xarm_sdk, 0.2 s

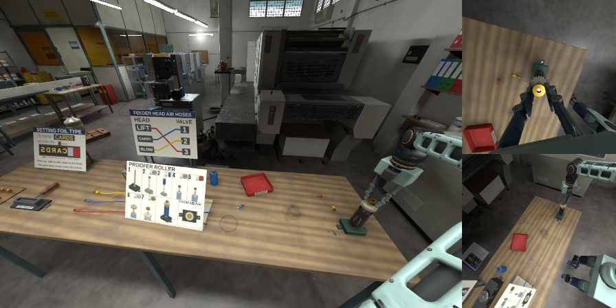R 494 -395 220, 0 0 -100, -87 -49 0, 28. Base. Camera 8 144 730, 82 9 -56, 11 -99 0
arm.set_servo_cartesian([494.4, -395.4, 220.4, -179.9, -0.2, -60.9])
arm.set_gripper_position(173)
base.move(0.0, 0.0, 0.0)

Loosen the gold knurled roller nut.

arm.set_servo_cartesian([494.4, -394.4, 220.1, -179.9, -0.1, -58.2])
arm.set_gripper_position(2)
base.move(0.0, 0.1, 0.0)
